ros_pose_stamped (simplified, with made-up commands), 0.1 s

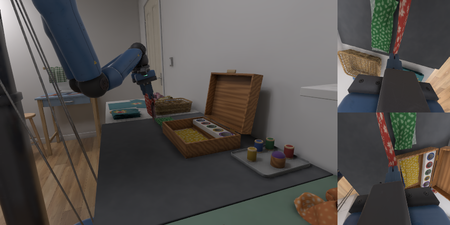R 456 41 190, 22 -4 -98, 96 -17 22, 2. L 485 207 189, 21 -4 -98, -96 17 -21, 2. Base. Camera 107 -834 332, 44 87 -24, 89 -46 -4
right_pose: {position: {x: 0.4563, y: 0.0407, z: 0.1902}, orientation: {x: 0.760, y: 0.640, z: 0.071, w: 0.085}}
right_gripper: {position: 0.0019}
left_pose: {position: {x: 0.4854, y: 0.2074, z: 0.1886}, orientation: {x: -0.639, y: 0.762, z: -0.082, w: 0.069}}
left_gripper: {position: 0.0018}
base: {forward: 0.0000, left: 0.0000, turn_left: 0.000}

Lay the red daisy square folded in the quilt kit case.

right_pose: {position: {x: 0.4647, y: 0.0082, z: 0.2042}, orientation: {x: 0.760, y: 0.640, z: 0.074, w: 0.090}}
right_gripper: {position: 0.0041}
left_pose: {position: {x: 0.4935, y: 0.1751, z: 0.2034}, orientation: {x: -0.638, y: 0.761, z: -0.092, w: 0.075}}
left_gripper: {position: 0.0028}
